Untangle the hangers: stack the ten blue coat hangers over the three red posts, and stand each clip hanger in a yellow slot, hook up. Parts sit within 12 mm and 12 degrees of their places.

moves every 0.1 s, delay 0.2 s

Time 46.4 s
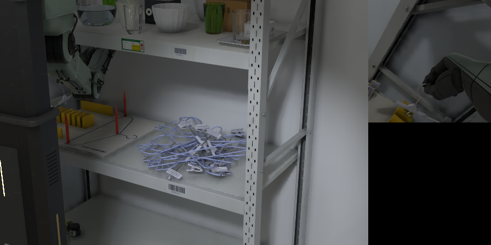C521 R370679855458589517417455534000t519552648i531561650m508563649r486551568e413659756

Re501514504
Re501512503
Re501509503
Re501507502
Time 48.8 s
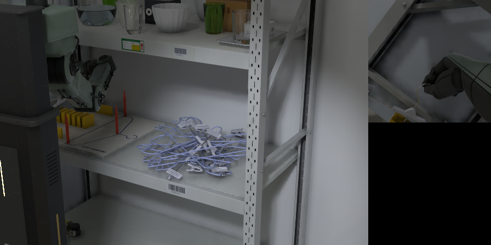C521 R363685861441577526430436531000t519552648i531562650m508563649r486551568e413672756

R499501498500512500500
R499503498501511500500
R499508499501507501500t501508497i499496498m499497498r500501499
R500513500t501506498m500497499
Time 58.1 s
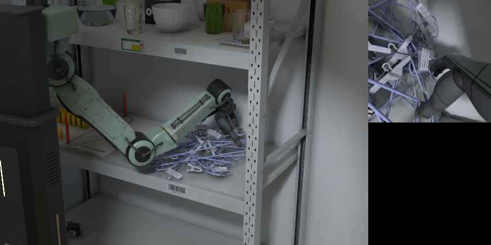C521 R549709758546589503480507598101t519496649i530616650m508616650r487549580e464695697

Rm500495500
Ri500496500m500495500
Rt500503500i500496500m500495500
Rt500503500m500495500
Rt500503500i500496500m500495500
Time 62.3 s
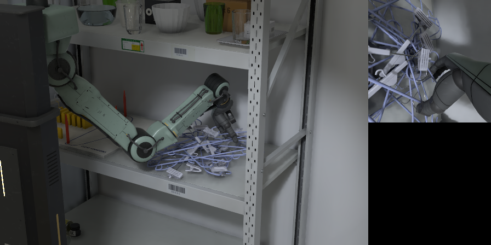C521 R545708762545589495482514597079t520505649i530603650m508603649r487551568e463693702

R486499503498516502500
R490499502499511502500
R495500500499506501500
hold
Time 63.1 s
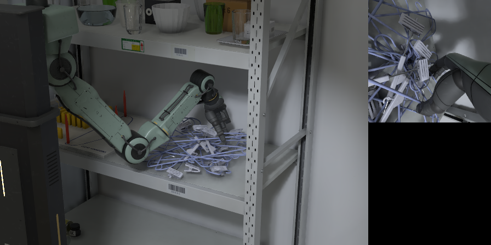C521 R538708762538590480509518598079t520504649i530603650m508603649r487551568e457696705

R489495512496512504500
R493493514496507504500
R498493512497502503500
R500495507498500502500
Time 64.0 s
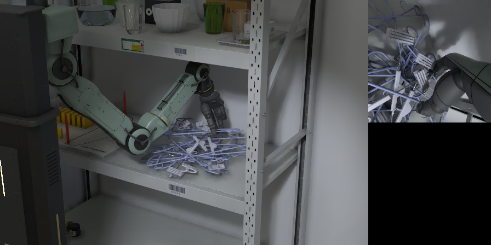C521 R533705768528590468523527594078t519505649i530603650m508602649r487551568e459691713

R500493509498498502500
R498487515498499500500
R496483518498500498500
R493480516500502495500
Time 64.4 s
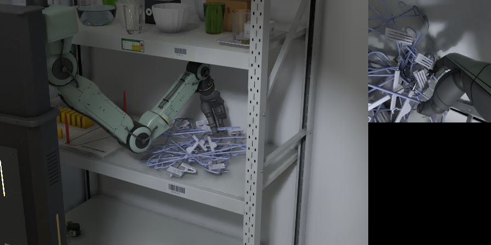C521 R533703770527590466521529593077t518505649i530603650m508601650r487551568e460688717

R490480511502504492500t503522500i500488499m500494499
R488484503504506492500
R487487496505507493500
R491487492507510490500
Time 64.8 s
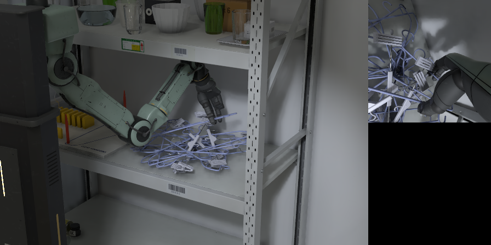C521 R530695776533588466527526593075t517507649i531603650m508599649r487551568e457688720

R494487492507512487500t505521500i498488500
R496489493506510488500
R498491495505508490500t510521500m499493499
R499495497504505494500
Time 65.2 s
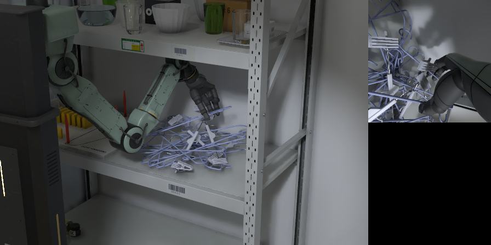C521 R527690773542585468544512589075t514507649i532602650m508600650r487551568e449695718

hold
hold
hold
hold
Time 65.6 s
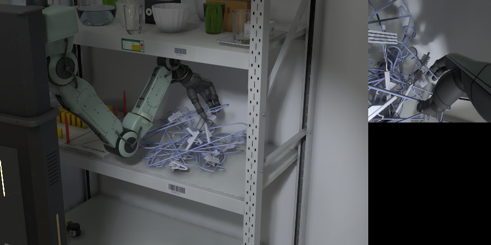C521 R526688772546583468549506587074t520507649i531602650m508599650r487551568e447696717

hold
R501502502499499501500
R502505504498496504500
R503509507496492509500t503521499
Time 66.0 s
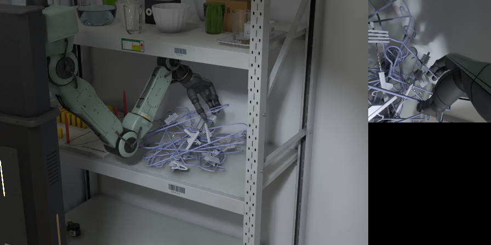C521 R527688772545583468548508587074t520507649i531602650m508599650r487551568e448696717

R505512509494489512500
R508512508494489512500t500521499
R510512506495491510500
R511514500496494508500
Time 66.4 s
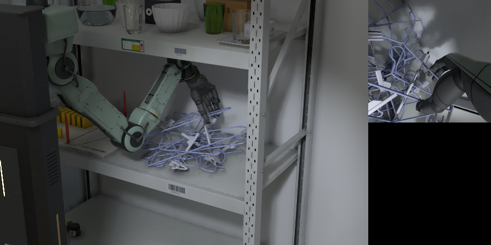C521 R529694775536587466533522592073t522508649i530603650m507597649r487551568e455690720

R511517493498496507500t500519500i499487500m501497500
R509519486501497505500
R506519482502498504500
R502514483502500501500
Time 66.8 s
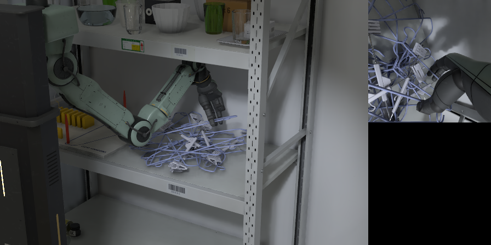C521 R533701773529589465524529593073t521508649i530603650m508598650r487551568e460688718

R500508488502501498500t499519499m500495499
R499504494
hold
hold
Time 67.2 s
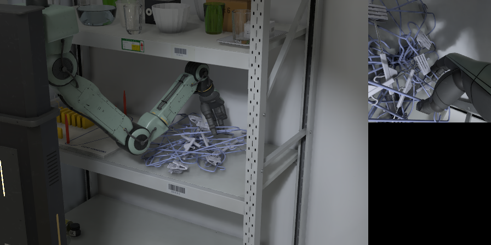C521 R533705768529590468524526594072t521509650i530603650m508598650r487551568e458692713

R495500505499502500500t498519499
R489499510498505499500
R487499512498506498500
R489499510498505498500
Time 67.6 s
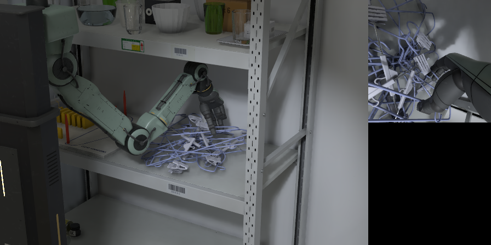C521 R531705770528590466528527592072t519509649i530603650m508598650r487551568e457692715

R493499506
hold
hold
hold
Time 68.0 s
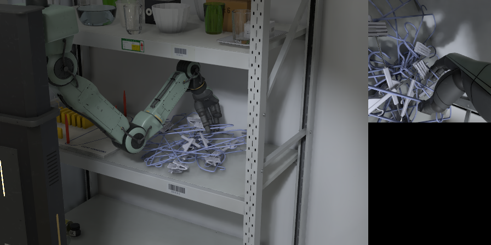C521 R528705772528589463533528590072t518509649i530603650m508598650r487551568e455692717

R503499504496498502500
R507497508492496504500
R511496513489493505500t503519499
R513495515487492507500
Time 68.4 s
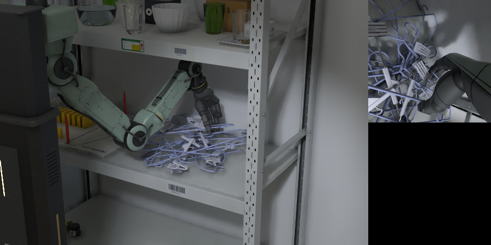C521 R529704774526587458529534589072t518509649i530603650m508597649r487551568e457688720

R513494515488492507500
R511495514489492506500
R510495513490493505500
R509495512491494505500
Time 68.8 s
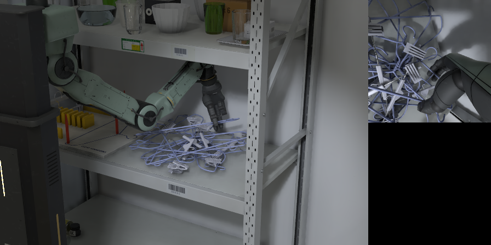C521 R535702780523580445514554583071t519509649i530603650m508596649r487551568e466672731

R507496509493494504500m499499500
R505498505496496502500
R502499502
hold
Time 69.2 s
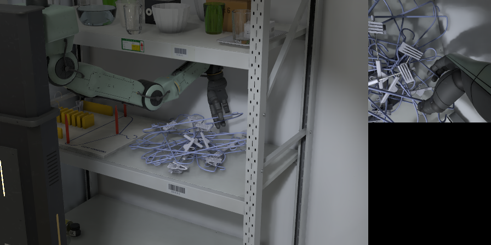C521 R538700783523574437503564577070t519509649i530603650m508595649r487551568e470658737

hold
hold
hold
hold
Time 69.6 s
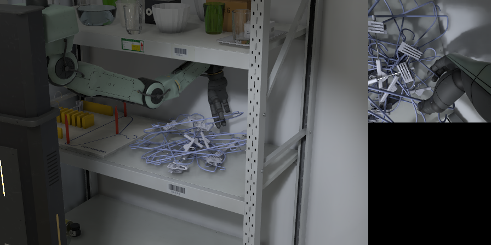C521 R538700783523575438504563577070t519509649i530603650m507595649r487551568e470658737

R499500498503502501500
R497500496507504501500
R495500492511507501500
R494501489515510501500t503517499m500498499
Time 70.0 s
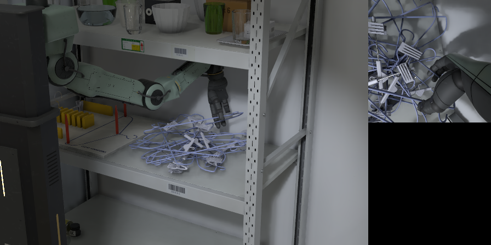C521 R537701783521578441505559580070t518509649i530603650m507595649r487551568e470662735

R493501488517511501500
R492501487517511501500
R492501488517511501500
R493502488517511502500t505518500
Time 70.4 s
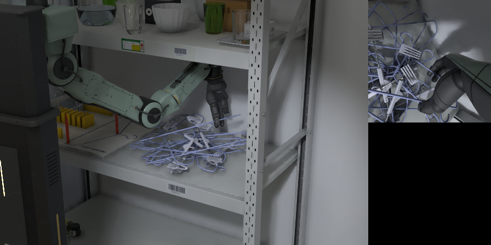C521 R534701778513591460518538591070t518509649i531603650m507593648r487551568e468676724

R493499486513512501500
R492495485509514499500
R494494489504512499500t504524498i499481499m500493499
R496494492500508499500
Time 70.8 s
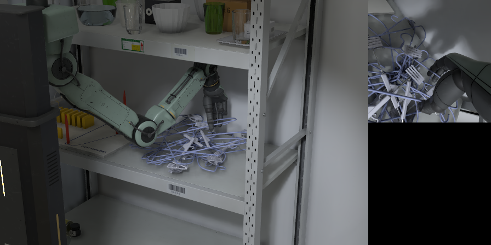C521 R530701773507597478535518592070t519509649i531603650m507593648r487551568e463688714

R499496496499504500500
hold
hold
R499499500499500500500
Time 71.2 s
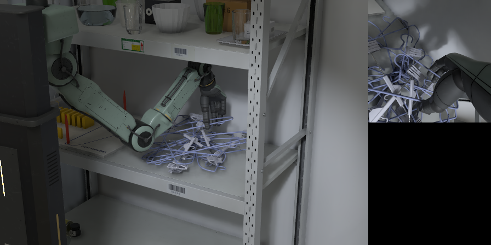C521 R529699771506597478542518589067t520509649i531602649m507590648r487551568e462689714

hold
R500500500
hold
hold
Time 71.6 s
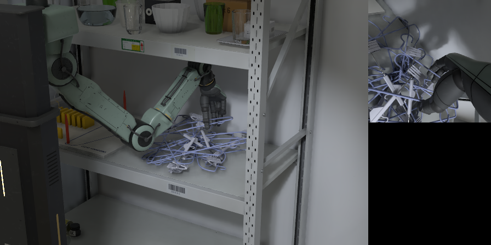C521 R529699771506597477543518589067t520509649i531602649m507590648r487551568e462689714

R506503501502503505500
R512506502504506510500
R515507501504506511500
R513507501504506509500
R507504501503504505500
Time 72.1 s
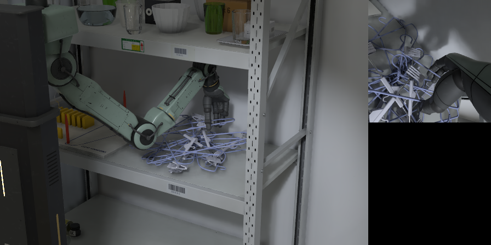C521 R532701771496598480545520587067t519509649i531602649m507589648r487551568e467685713

hold
Ri498482499m501499500
hold
R500499501
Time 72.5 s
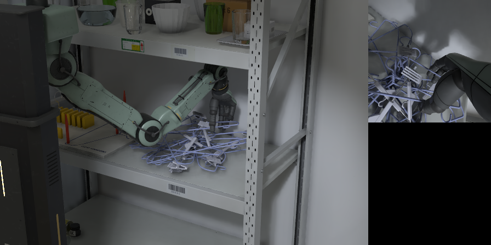C521 R534703772488598483548520586066t519509649i531602649m507588648r487551568e469684713

R503497503501500500500
R506494505502498500500
R510491508503497499500t505525497
R514488510503496499500
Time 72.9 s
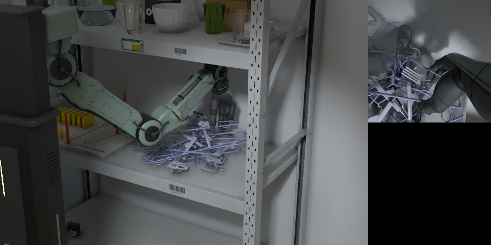C521 R535702773489598484547520586066t518509649i531601649m508589648r487551568e470682713

R515486511503496499500
R515487511504495499500
R513494510507494499500
R510499509510494500500
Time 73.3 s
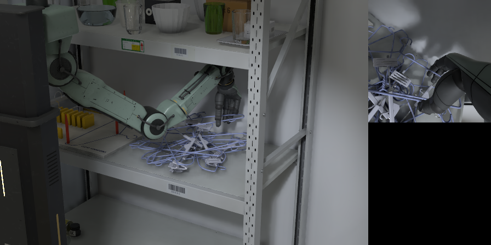C521 R541697777491599487541516590066t520510649i531602649m508589648r487551568e475675715

R505496508510495499500
R500489507508497498500
R497487505
R497488503
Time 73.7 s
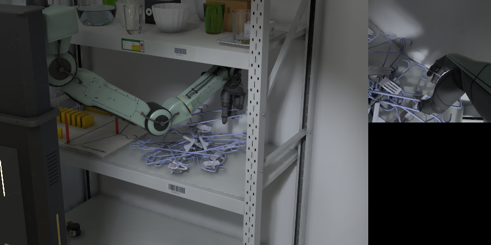C521 R545695782493600499534503594066t520510649i531602649m508588648r487551568e477674713

R499492502501500500500
hold
hold
hold
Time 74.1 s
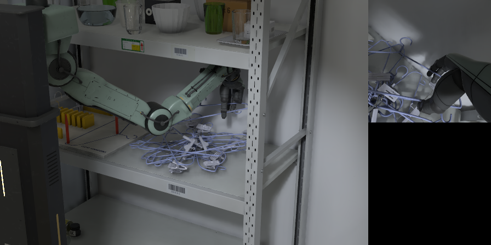C521 R544690783494600502533500594066t520510649i531602649m508588648r487551568e477674714

R499500494501502501500
R499500486502506502500
R498502469505513505500
R497503453507519508500
